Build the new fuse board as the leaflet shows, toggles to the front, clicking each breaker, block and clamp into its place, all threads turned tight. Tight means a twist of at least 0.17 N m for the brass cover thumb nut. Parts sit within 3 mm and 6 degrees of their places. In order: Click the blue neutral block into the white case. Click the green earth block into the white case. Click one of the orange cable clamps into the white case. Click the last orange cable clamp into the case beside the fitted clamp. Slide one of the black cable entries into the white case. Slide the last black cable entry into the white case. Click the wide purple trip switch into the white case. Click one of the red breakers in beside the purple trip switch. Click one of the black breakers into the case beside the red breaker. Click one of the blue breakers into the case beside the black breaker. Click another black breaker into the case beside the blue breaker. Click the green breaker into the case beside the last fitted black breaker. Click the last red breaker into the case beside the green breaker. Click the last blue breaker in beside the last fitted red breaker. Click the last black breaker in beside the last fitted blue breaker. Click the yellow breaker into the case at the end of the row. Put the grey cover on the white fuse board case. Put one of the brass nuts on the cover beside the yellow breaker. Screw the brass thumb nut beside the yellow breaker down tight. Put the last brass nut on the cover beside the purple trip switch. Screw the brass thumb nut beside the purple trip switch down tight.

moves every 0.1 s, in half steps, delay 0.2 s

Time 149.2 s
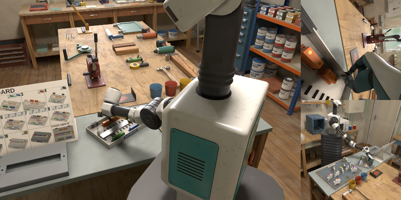C532 R450691539540582540430499572002t515534624i516558625m507545563r490543556l478541551e500633445

R502500499t501513495i502486495
R502506499t501511497i502488496
R502510499t500507498i501493498
R502514496t500509498i501492498
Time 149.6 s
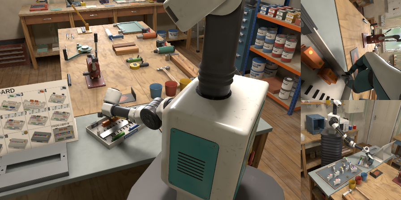C532 R450691539540582540430499572002t515534624i516558625m507545563r490543556l478541551e500633445

R502510496t501511497i502490497
Rt501512496i502489496
Rt501514495i502488495
Ri502487495
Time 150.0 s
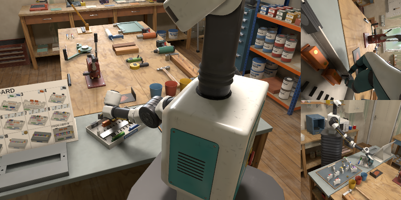C532 R450694539540582540430499572003t515534624i516558626m507545563r490543556l478541551e499631446

R502500499
hold
hold
Rt501510497i501491497
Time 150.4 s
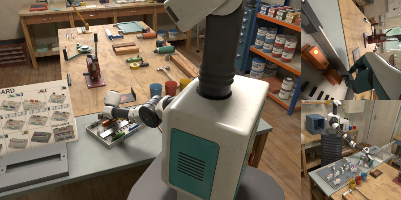C532 R450694539540582540430499572002t515534624i516558625m507545563r490543556l478541551e499631446

Rt500503499i500497499
R503498498t500499500i500501500
Rt500497500i500503500
Rt500495500i499505500
Rt500496500
Rt500498500i499504500m500499503r500498502l501499502
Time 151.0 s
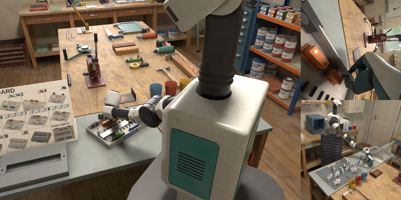C532 R451694540540582540430499572006t515531624i516560625m507545563r490543556l478541551e499631446

Rm500498504r500499504l500499503
Ri500502500m499499507r500497505l501497504
Rr500499506l501499505
R500494497m500500503
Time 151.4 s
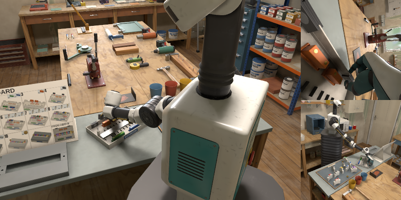C532 R451694540540582540430499572011t515528624i515565625m507543566r490542559l478540553e499631446

Rm500500502r500501503l500500503
R500492497m500500502r500500502
R502484496m500500502r500500502l500500502
R502472496m500500502
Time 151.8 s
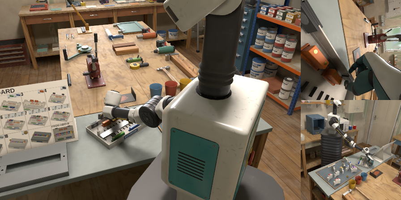C532 R450694540540582540430499572011t515528624i515566625m506543571r490541564l479539558e499631446

R502454496m500500502
R500438497m500501502
R502428496
R500426497
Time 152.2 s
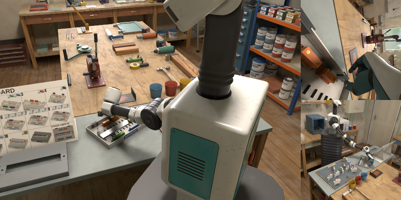C532 R450688540540582540430499572011t515528624i515566625m506543573r490541566l479539559e501633445

R500440497
R500456497
R502476496
hold
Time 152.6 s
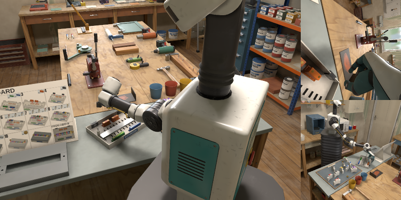C532 R450676540540582540430499571012t515528624i515566625m506544574r490541566l479539559e502635445

hold
hold
R522494499498494504500t501487500i500513500
R546494502493488507500t501483500i500517500
R579492508486478512500
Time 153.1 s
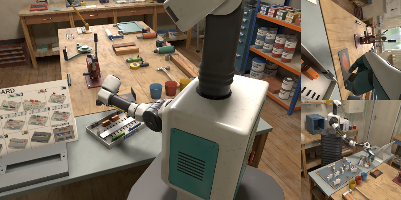C532 R451674540540582540430499572012t515528624i515566625m506544574r490541566l479539559e502635445

R602492509480470517500t500493500
R615490510477466516500
R617490510474464516500
R612490509473464514500
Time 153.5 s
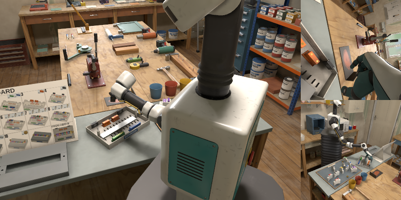C532 R463674541529588538421499562036t515512624i515582625m506544574r490541566l479539559e520642449

R607492510474466511500
R605492509474468511500
R605492509473468510500
R609490511471468508500
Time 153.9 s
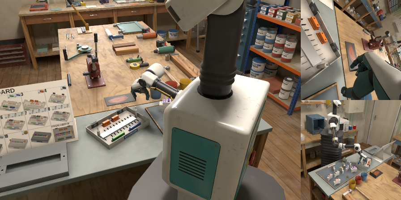C532 R485674543512595528409500541037t515511624i515583625m506544574r490541566l479539559e552637460

R608490514473468507500
R604490515475470506500
R581490511478476503500
R558492506482482503500
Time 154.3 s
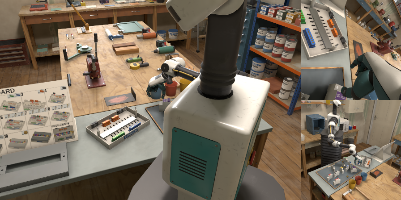C532 R506673544503599512402501520037t515511624i515583625m506544574r490541566l479539559e571618469

R529494499
hold
R502496496
hold
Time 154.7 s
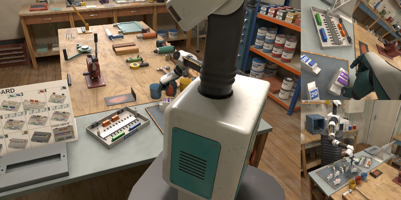C532 R518672546500600500400500507037t515511624i515583625m506544574r490541566l479539559e570613472

hold
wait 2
R498496494
hold
R499496496
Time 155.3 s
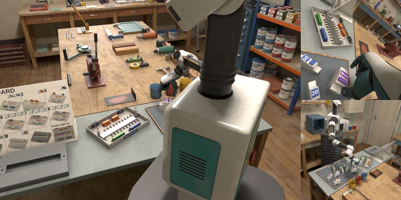C532 R518672546500600500400500507037t515511624i515583625m506544574r490541566l479539559e569613472

hold
hold
R499508496
R498520497500502500500
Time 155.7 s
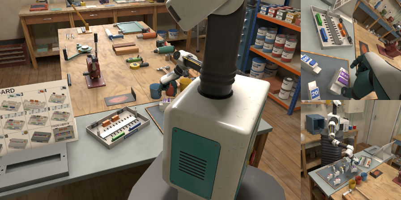C532 R518672546500600500400500507037t515511624i515583625m506544574r490541566l479539559e569613472

R498534497
R499538498
R499534496
R499524496
